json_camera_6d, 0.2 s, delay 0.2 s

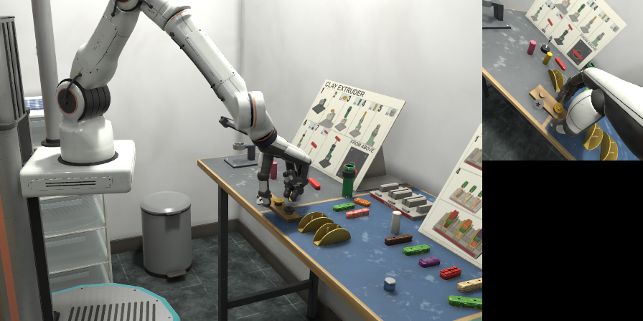R 103 96 1333, -2 95 32, 78 -18 59, 62, tips 22 25 177, 34 107 178, 9 109 178, -14 57 94, -30 55 85. Base. Camera 549, 1 -95 -32
{"arm": {"position": [0.103, 0.096, 1.333], "rotation": [-0.621, -0.264, 0.738, 0.784, -0.184, 0.593], "gripper": 0.062, "thumb": [0.022, 0.025, 0.177], "index": [0.034, 0.107, 0.178], "middle": [0.009, 0.109, 0.178], "ring": [-0.014, 0.057, 0.094], "little": [-0.030, 0.055, 0.085]}, "base": [0.000, 0.000, 0.000]}

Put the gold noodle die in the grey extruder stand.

{"arm": {"position": [0.103, 0.101, 1.334], "rotation": [-0.621, -0.263, 0.739, 0.784, -0.185, 0.593], "gripper": 0.047, "thumb": [0.022, 0.033, 0.177], "index": [0.034, 0.100, 0.178], "middle": [0.009, 0.100, 0.178], "ring": [-0.014, 0.058, 0.093], "little": [-0.031, 0.056, 0.084]}, "base": [0.000, 0.000, 0.000]}
